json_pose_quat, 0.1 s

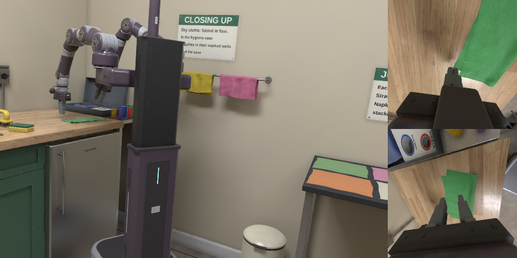R 503 68 1048, 34 20 -92, -79 -46 -40, 28. L 539 276 959, 0 0 -100, -87 -50 0, 1. Base. Camera -1458 714 1270, 80 -57 -18, -57 -82 9
{"right": {"position": [0.503, 0.068, 1.048], "rotation": [0.178, -0.848, 0.488, -0.101], "gripper": 0.028}, "left": {"position": [0.539, 0.276, 0.959], "rotation": [0.000, 0.865, -0.502, 0.000], "gripper": 0.001}, "base": [0.000, 0.000, 0.000]}

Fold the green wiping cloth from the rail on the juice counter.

{"right": {"rotation": [0.177, -0.848, 0.489, -0.100]}, "left": {"position": [0.539, 0.276, 0.958], "rotation": [0.001, 0.865, -0.502, -0.001], "gripper": 0.005}}
